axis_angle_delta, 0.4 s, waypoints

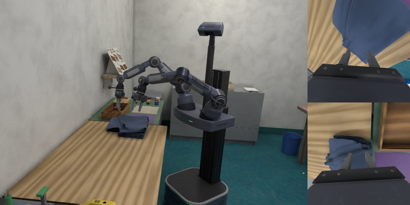R 595 -384 161, 17 15 -97, -58 -78 -22, 40. L 547 -159 185, 28 0 -96, -96 5 -28, 50. Base. Camera 1374 1363 716, -52 -81 -26, -84 53 4

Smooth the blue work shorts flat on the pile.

right position: 1.8 0.6 -2.6; rotation: -0.87 0.40 -0.28 3.3
left position: 7.0 1.6 -2.1; rotation: 0.00 0.08 -1.00 22.7
base: 0.0 0.0 0.0
